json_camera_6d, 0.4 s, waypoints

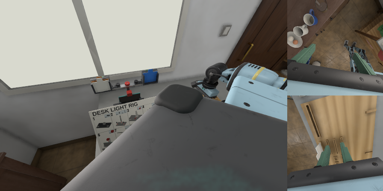R 346 36 634, -1 73 68, -27 -66 70, 30. L -559 321 -14, 0 73 68, 66 -51 55, 110. Base. Head -49 43. Camera 1440, 0 -73 -68
{"right": {"position": [0.346, 0.036, 0.634], "rotation": [-0.962, 0.180, -0.204, -0.272, -0.658, 0.702], "gripper": 0.030}, "left": {"position": [-0.559, 0.321, -0.014], "rotation": [-0.753, -0.451, 0.480, 0.658, -0.513, 0.551], "gripper": 0.110}, "base": [0.000, 0.000, 0.000], "head": [-0.850, 0.752]}

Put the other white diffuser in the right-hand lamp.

{"right": {"position": [0.449, 0.116, 0.611], "rotation": [-0.962, 0.187, -0.198, -0.272, -0.656, 0.704], "gripper": 0.030}, "left": {"position": [-0.558, 0.321, -0.014], "rotation": [-0.753, -0.451, 0.480, 0.658, -0.513, 0.551], "gripper": 0.110}, "base": [0.000, 0.000, 0.000], "head": [-0.849, 0.751]}
